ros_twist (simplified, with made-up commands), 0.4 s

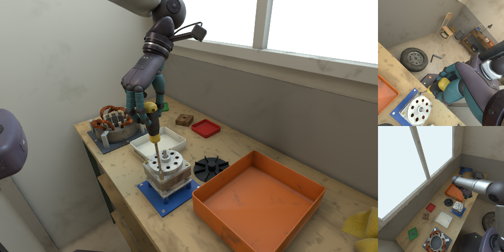R 416 -249 1130, 1 -2 -100, -97 -23 0, 26, tips 14 26 124, 24 66 126, 6 67 125, -10 43 56, -22 42 51. Base. Camera 221 -652 1360, 51 69 -51, 78 -62 -5

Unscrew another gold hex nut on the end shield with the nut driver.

twist: {linear: {x: 0.000, y: -0.001, z: -0.014}, angular: {x: 0.00, y: 0.00, z: 0.00}}
gripper: {position: 0.011}
thumb: {thumb_x: 0.000, thumb_y: 0.000, thumb_z: 0.000}
index: {index_x: 0.000, index_y: 0.000, index_z: 0.000}
middle: {middle_x: 0.000, middle_y: 0.000, middle_z: 0.000}
ring: {ring_x: 0.000, ring_y: 0.000, ring_z: 0.000}
little: {little_x: 0.000, little_y: 0.000, little_z: 0.000}
cmd_vel: {linear: {x: 0.000, y: 0.000}, angular: {z: 0.000}}
